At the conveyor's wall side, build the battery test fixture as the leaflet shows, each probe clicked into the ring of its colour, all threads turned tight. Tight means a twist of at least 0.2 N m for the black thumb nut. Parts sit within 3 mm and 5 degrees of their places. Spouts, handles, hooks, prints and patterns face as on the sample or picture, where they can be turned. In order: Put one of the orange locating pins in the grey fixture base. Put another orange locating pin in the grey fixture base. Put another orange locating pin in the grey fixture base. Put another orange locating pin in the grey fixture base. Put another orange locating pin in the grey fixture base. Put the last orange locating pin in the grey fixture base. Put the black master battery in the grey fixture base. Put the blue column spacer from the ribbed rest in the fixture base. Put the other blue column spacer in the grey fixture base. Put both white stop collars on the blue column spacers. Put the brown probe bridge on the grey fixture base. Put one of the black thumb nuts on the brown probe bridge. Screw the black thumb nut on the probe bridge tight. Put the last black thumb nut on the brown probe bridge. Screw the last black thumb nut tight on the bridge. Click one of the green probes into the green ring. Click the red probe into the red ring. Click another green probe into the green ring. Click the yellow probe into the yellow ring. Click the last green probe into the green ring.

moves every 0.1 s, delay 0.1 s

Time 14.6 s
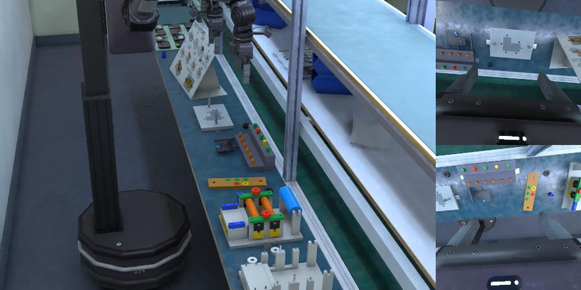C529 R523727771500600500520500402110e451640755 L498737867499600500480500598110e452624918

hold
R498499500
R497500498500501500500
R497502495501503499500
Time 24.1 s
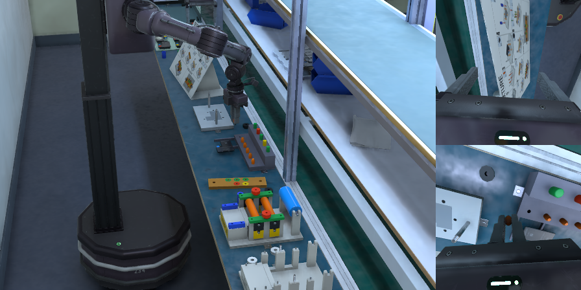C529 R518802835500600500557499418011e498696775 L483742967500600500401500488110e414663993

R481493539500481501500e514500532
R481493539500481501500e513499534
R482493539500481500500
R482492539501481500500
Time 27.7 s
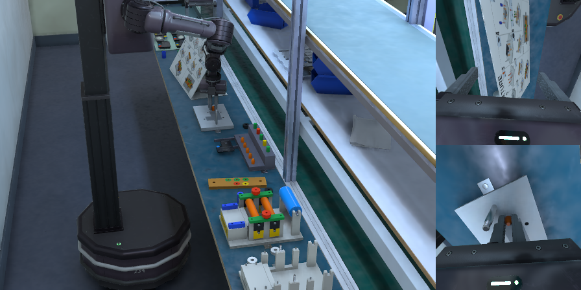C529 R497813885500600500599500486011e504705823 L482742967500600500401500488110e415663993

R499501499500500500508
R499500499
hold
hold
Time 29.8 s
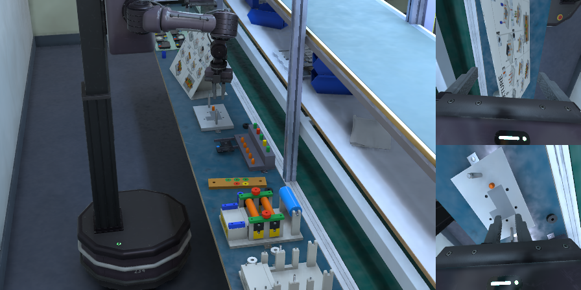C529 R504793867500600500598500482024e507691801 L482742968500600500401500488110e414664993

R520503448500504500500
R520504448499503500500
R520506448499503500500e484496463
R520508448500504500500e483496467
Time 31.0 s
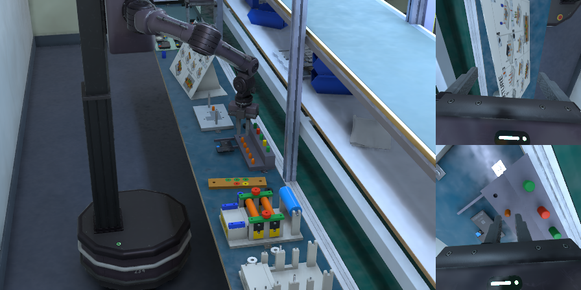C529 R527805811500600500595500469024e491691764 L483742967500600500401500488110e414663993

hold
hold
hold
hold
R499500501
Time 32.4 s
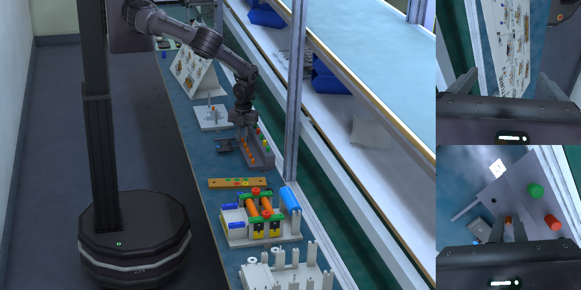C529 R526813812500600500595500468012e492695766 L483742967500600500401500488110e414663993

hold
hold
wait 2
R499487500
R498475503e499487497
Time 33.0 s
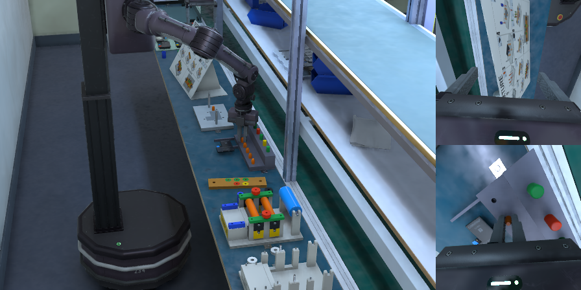C529 R526813812500600500595500468011e492695766 L483742967500600500401500488110e414663993

R494476517
R488484533
R485492545
R485497550e520506532
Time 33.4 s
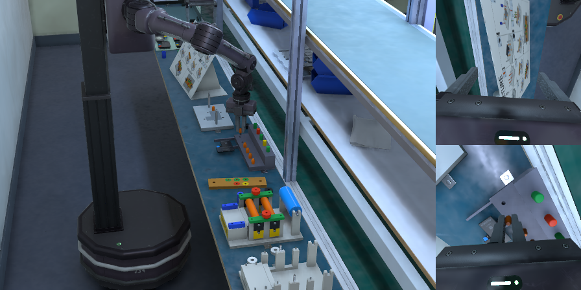C529 R524804819500600500595500468011e493691767 L482742967500600500401500488110e414663993

R484500551e520505535
R483500550e518506537
R482499550
R483499550
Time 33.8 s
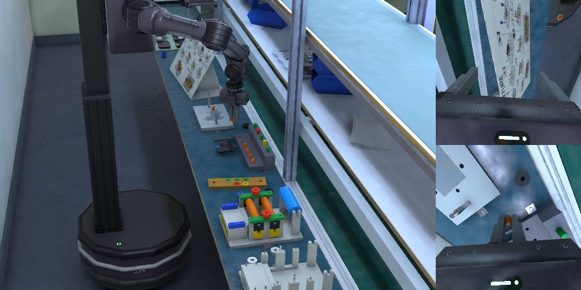C529 R517803841500600500595500468011e501693781 L483742968500600500401500488110e414663993

R484500550
R484500549
R484500549e505509546
R484503546e503506546
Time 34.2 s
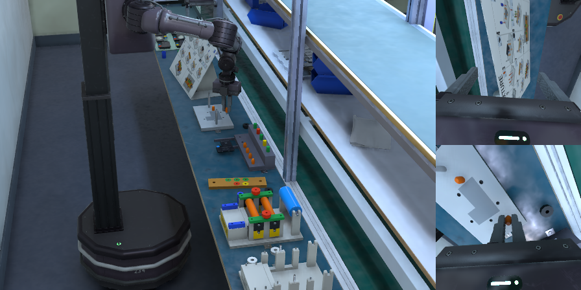C529 R510803864500600500595500468011e506698799 L483742968500600500401500488110e414663993

R488508535e500508536
R492511522
R496507509
R499502501
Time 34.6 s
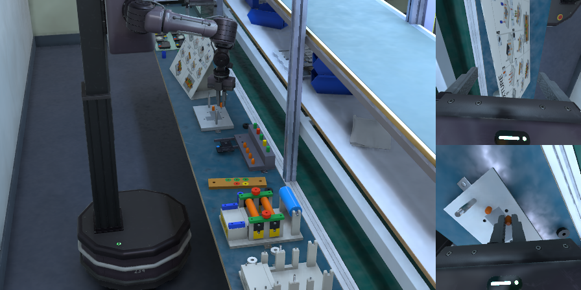C529 R505807880500600499595500468011e506702815 L482742968500600500401500488110e414664993

hold
R499500499
hold
hold
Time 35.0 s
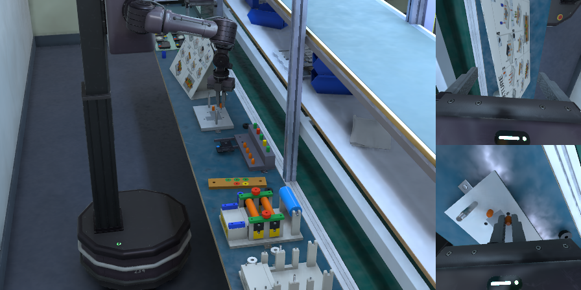C529 R505807881500600500595500468011e506702816 L483742967500600500401500488110e414664993

R499499498
hold
hold
hold
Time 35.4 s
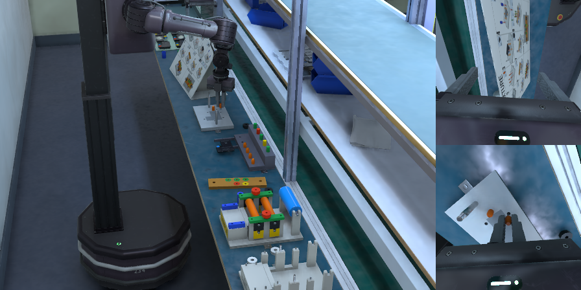C529 R505807881500600500595500468011e506702816 L482742968500600500401500488110e414664993

hold
R500502499
R500505499
R499507499
R499508499
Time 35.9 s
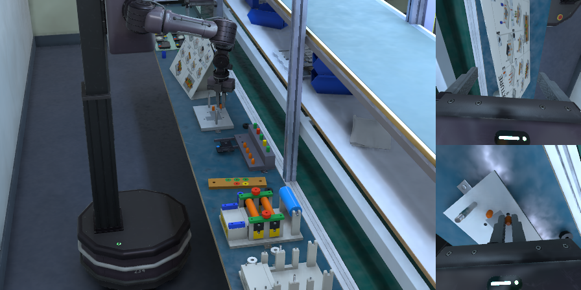C529 R505809881500600500595500468011e506703816 L482742968500600500401500488110e414664993

R499510499
R499512499
R499513499
R500513499
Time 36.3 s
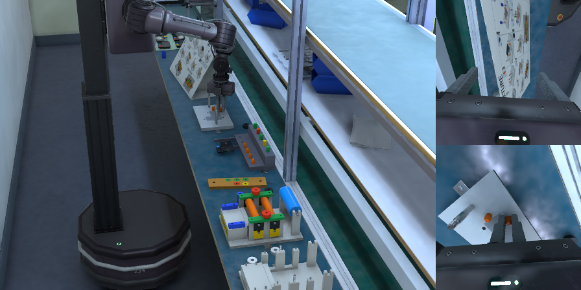C529 R505813881500600500595500468011e505706817 L482742968500600500401500488110e414664993

R500513499 L500500499
hold
hold
hold
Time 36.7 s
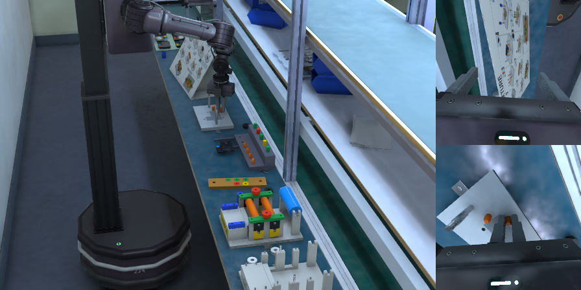C529 R505813881500600500595500468011e505706817 L482742967500600500401500488110e415663993

R499507498500500499510
R499501498500500499508
R499500499
hold
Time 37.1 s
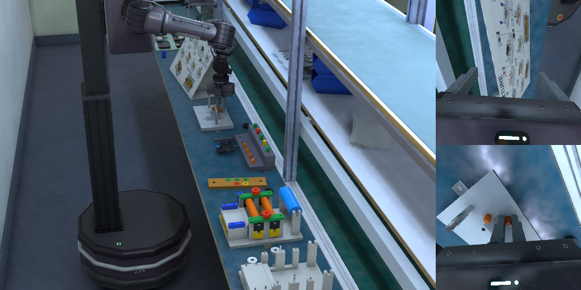C529 R505813881500600499595500468011e505706817 L483742968500600500401500488110e415663993

hold
hold
hold
R500499499
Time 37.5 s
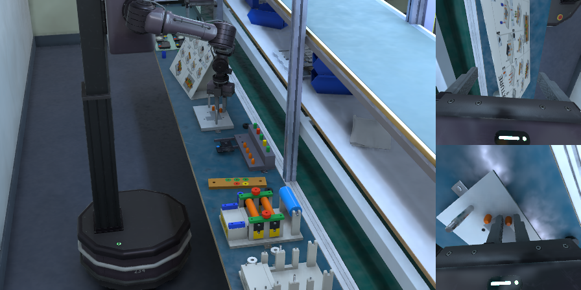C529 R505813881501600499595499468019e505706817 L482742968500600500401500488110e414664993

hold
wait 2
R499484499
R500470496501500500505
R504473481e504482479
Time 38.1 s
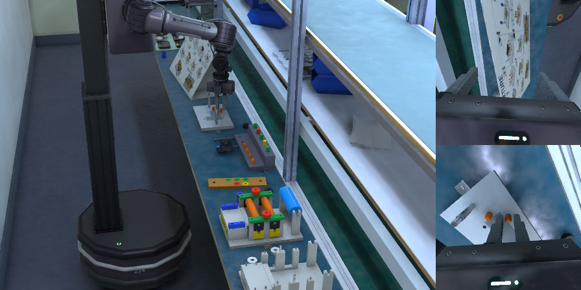C529 R505808881501600500595499468019e505705816 L483742968500600500401500488110e414664993

R509483464e503482469
R513491453e499488460
R514496449e496491458
R514498448
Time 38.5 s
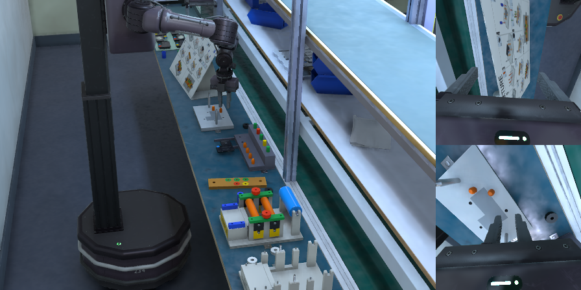C529 R510802865501600500595499468024e506697802 L483742967500600500401500488110e414663993

R514498448
R514497449
R514498449
R515498449e484491467
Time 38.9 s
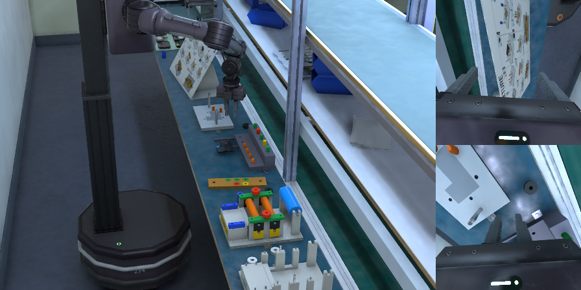C529 R516801842501600500595500468024e502694782 L483742968500600500401500488110e414664993

R514498448e483491470
R514498448e482493472
R514499449
R515500450
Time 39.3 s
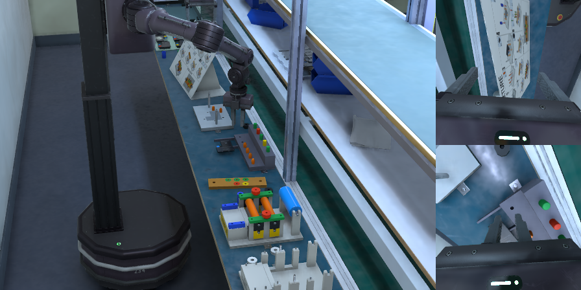C529 R523800820500600500595500468024e493690767 L483742967500600500401500488110e414663993

R513503452499500500500
R509510465
R505516480
R502511492
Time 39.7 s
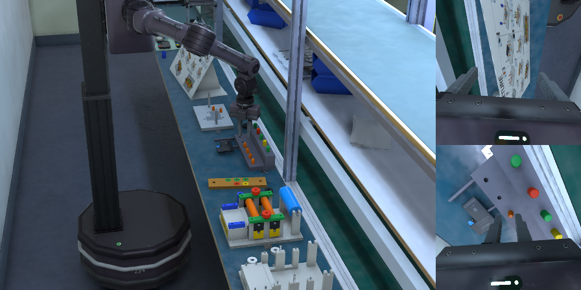C529 R528804802500600500595500468024e486690759 L483742967500600500401500488110e414663993

R500503498
hold
hold
R499499500
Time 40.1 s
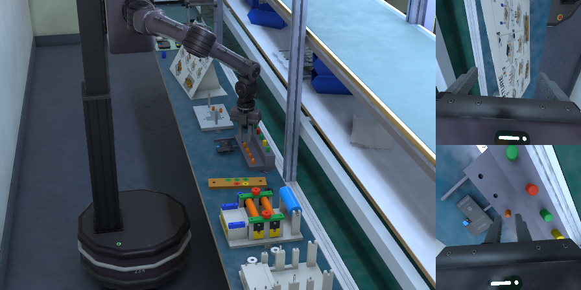C529 R528806801500600500595500468024e486691759 L483742967500600500401500488110e414663993

hold
R500499501
hold
hold
R499499500
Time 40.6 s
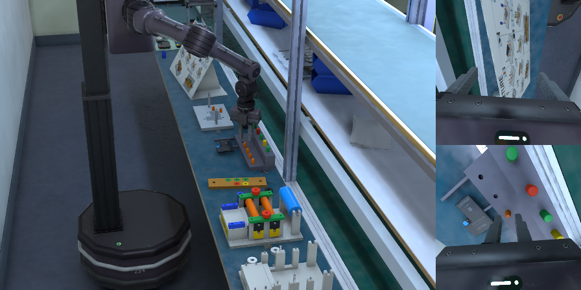C529 R529805801500600500595500468024e486691759 L483742967500600500401500488110e414663993

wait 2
R499512500
R499522500500500500476
R499518500
R499508500
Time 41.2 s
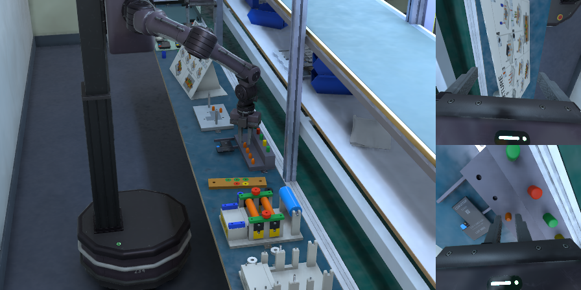C529 R528810801500600500595500468024e488693761 L482742967500600500401500488110e414663993

hold
hold
hold
hold
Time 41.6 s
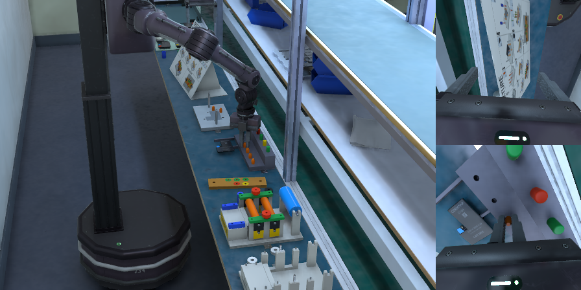C529 R528813801500600500595500468011e488694761 L483742967500600500401500488110e414663993

hold
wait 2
R499489500
R498479502
R492475514
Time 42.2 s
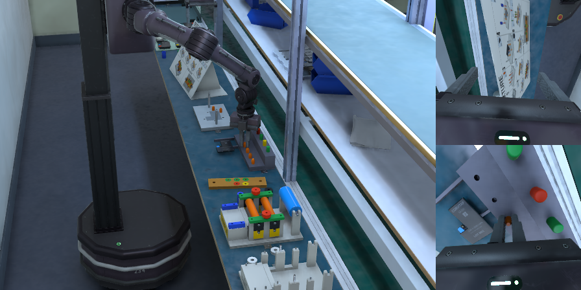C529 R528811801500600500595500468011e488693760 L483742967500600500401500488110e414663993

R486475528
R481479538
R479484544e514496515
R477486546e517498520
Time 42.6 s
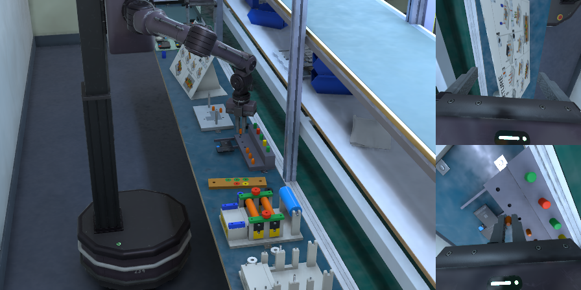C529 R523801812501600500595499468011e488691760 L482742967500600500401500488110e414663993

R477486545e518498523
R477486545e518500525
R477486546e519500529
R477488546e519502532
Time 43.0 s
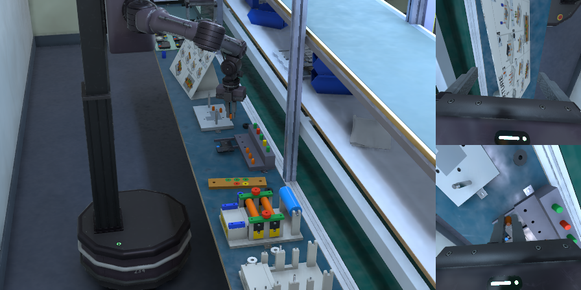C529 R514795832501600500595499468011e495690770 L483742967500600500401500488110e414663993

R477490545e518503536
R477495546e517505540
R477502546e515508545
R478511544e512512546
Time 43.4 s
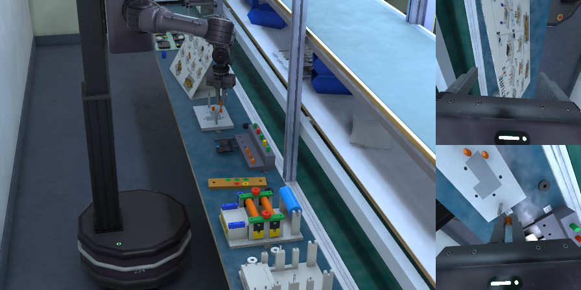C529 R504791853500600500595499468011e503691786 L483742968500600500401500488110e414663993

R479519542501500500500e507518546
R480524539e503520544
R481526536
R486525526
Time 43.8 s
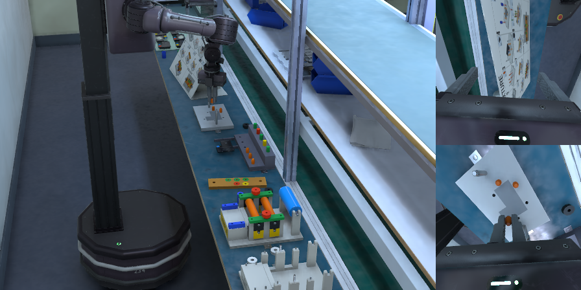C529 R495798872500600500595500468011e507698806 L483742968500600500401500488110e414663993

R492521515
R496512505
hold
hold
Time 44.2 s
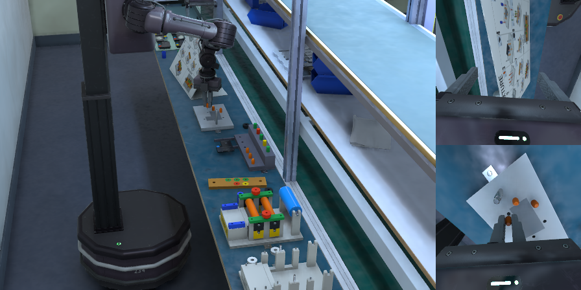C529 R491807880500600500595500468011e505705816 L483742968500600500401500488110e414663993

hold
hold
hold
hold
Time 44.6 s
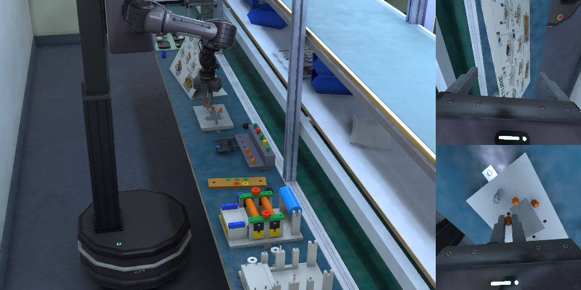C529 R491807880500600500595500468011e505705816 L483742968500600500401500488110e414663993

R500500498
hold
hold
hold
R499502499
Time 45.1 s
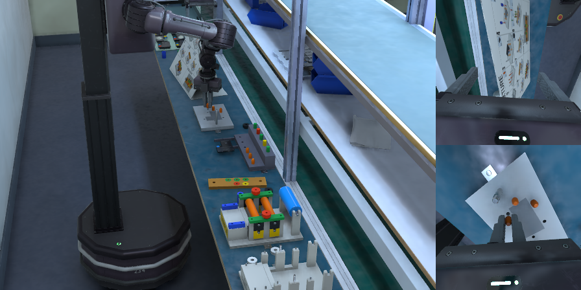C529 R491807880500600500595500468011e505705815 L483742968500600500401500488110e414663993

R499504499
R499506499
R499508499
R499511499
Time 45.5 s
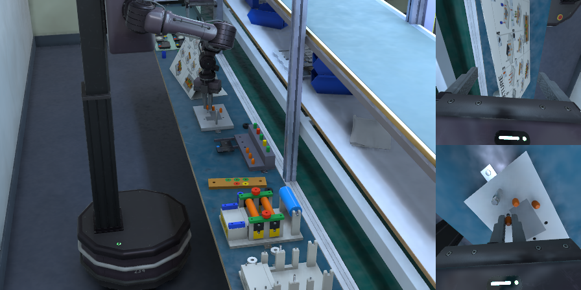C529 R491810880500600500595500468011e505706816 L483742968500600500401500488110e414663993

R499512499
R499513499
R499513499
R499512498
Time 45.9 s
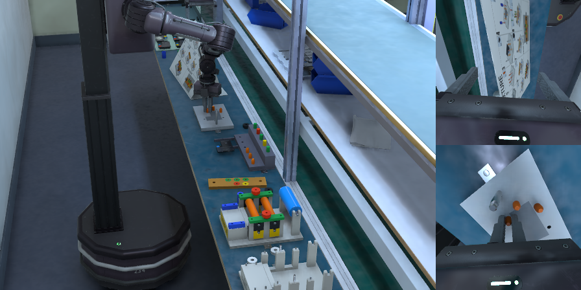C529 R491813880500600500595500468011e504708816 L482742967500600500401500488110e414663993

hold
R499513498
hold
R499512498500500500510
R499506498500500500508
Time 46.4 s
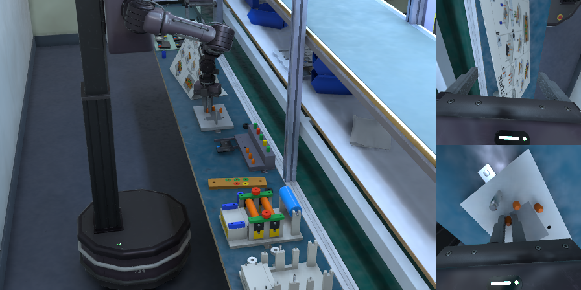C529 R491813880500600500595500468011e504708817 L482742967500600500401500488110e415663993

R499501498
R499498499
R499497500
hold
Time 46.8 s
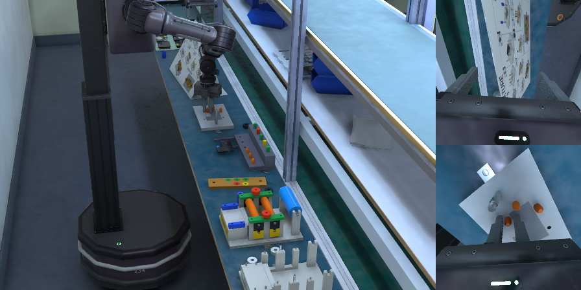C529 R491814880500600500595500468019e504709816 L483742968500600500401500488110e414663993

hold
hold
hold
R500486499e503490500
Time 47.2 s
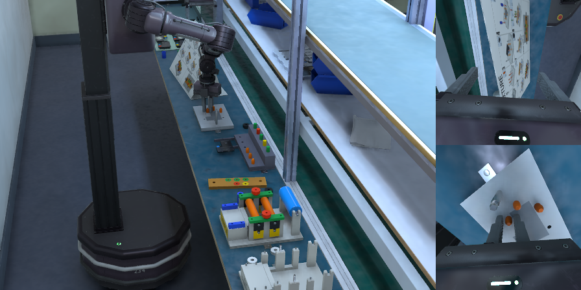C529 R491813880500600500595500468019e504708816 L482742968500600500401500488110e414663993

R500473496500500500505e505482496
R506468484500501500500
R512470469500502500500
R517474458500502500500
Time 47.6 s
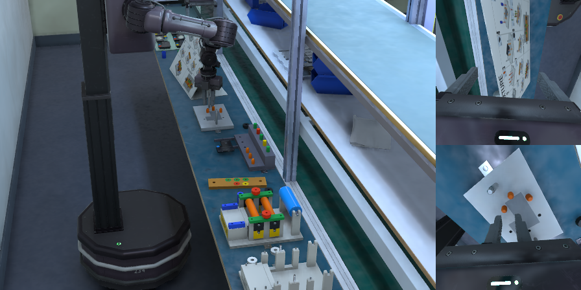C529 R493802875501600500595500467024e506702812 L482742968500600500401500488110e414663993

R520478452500503500500
R521485450500503500500
R521491450500503500500e488484452
R521497449500503501500
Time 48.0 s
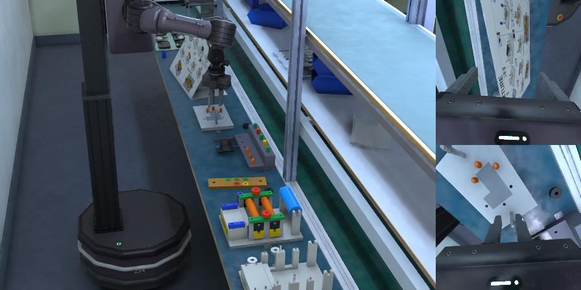C529 R502794855501600500593500464024e504694790 L483742967500600500401500488110e414663993

R522501449500503500500
R523504448499503500500
R523505448499502500500
R522506448500502500500e479495470
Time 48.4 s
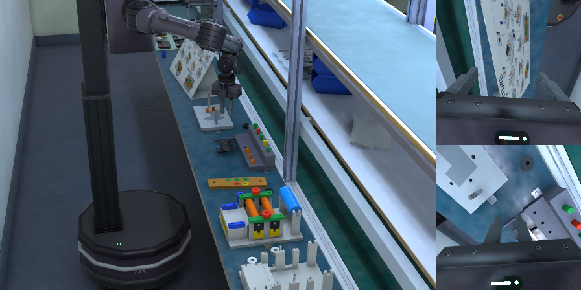C529 R512795832500600500591500460024e496691771 L482742967500600500401500488110e414663993

R521507448500503500500e479496473
R521506449500503500500e481497478
R522506449500503499500
R522508450500503499500
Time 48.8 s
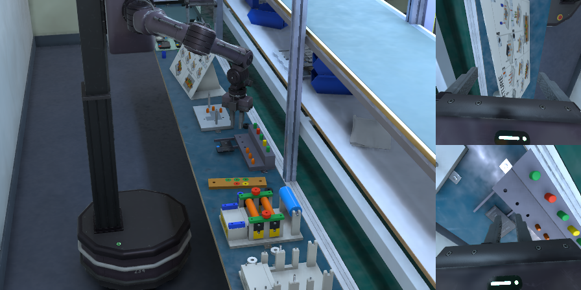C529 R522798810500600500590500456024e486689759 L483742967500600500401500488110e414663993

R520510452499503500500
R515514464
R509517479500501500500
R503512491
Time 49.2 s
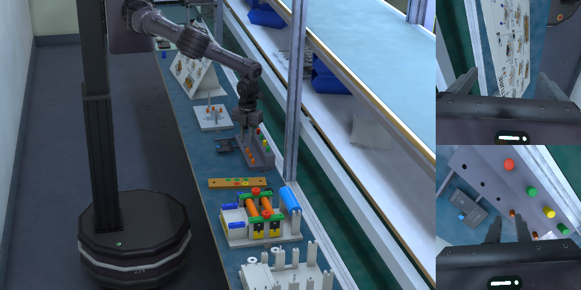C529 R530803791500600500588500453024e482690754 L483742967500600500401500488110e414663993

hold
R499499500
hold
hold
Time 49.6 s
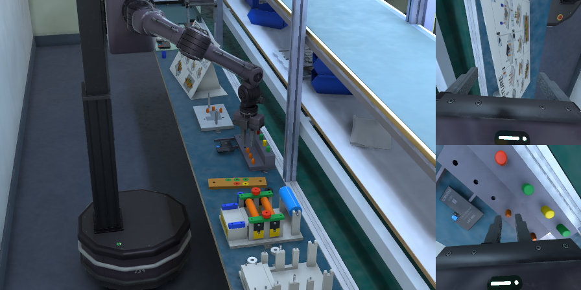C529 R531805790500600500588500453024e482692755 L483742967500600500401500488110e414663993

hold
R499500501
hold
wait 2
R499511501
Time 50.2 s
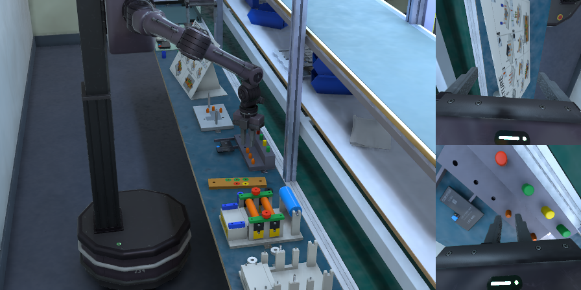C529 R531806790500600500588500453024e482692755 L483742967500600500401500488110e414663993

R499522501500500499476e510507510
R499518500
R499508500
hold
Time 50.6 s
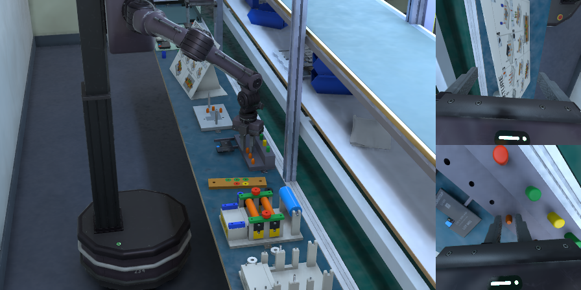C529 R531812791500600500588500453024e484694757 L483742967500600500401500488110e414663993

hold
R499500499
hold
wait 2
R499489499
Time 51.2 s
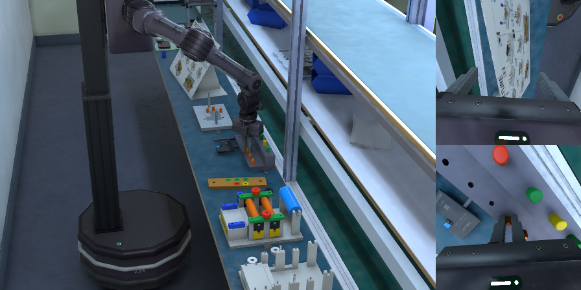C529 R530813791500600500588500453011e485694757 L483742967500600500401500488110e414663993

R498480502
R494479517
R490483532
R487489543
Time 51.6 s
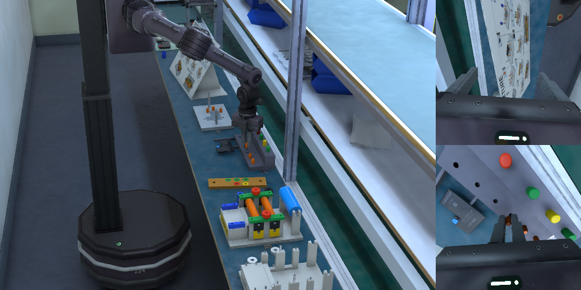C529 R529807793500600500588500453011e483692756 L483742967500600500401500488110e414663993

R485496548e519503520
R485499549e521502523
R485499549
R484499549
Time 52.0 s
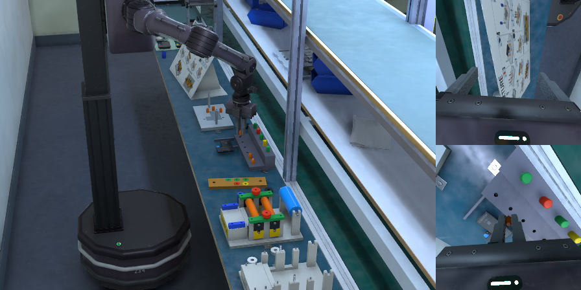C529 R524804814501600500588499453011e490692763 L483742967500600500401500488110e414663993

R484499549
R484499548e520507535
R484499548e519506537
R485499549e517508540
